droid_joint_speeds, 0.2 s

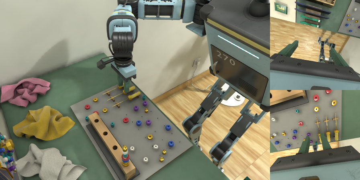R joints 115 45 -85 104 88 -92 -121, 513 -218 138, 4 2 -100, 0 -100 -2, 35. L joints 24 128 29 119 134 -89 40, 356 325 352, 0 0 -100, 0 -100 0, 110. Torso joints 398. Base. Camera 821 311 743, -40 -57 -72, -82 57 0

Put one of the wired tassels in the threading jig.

[-0.23, -0.15, -0.09, -0.50, 0.32, -0.20, -0.32, 0.68, 0.00, 0.00, 0.00, 0.00, 0.00, 0.00, 0.00, 0.00, 0.000, 0.000, 0.000, 0.00]
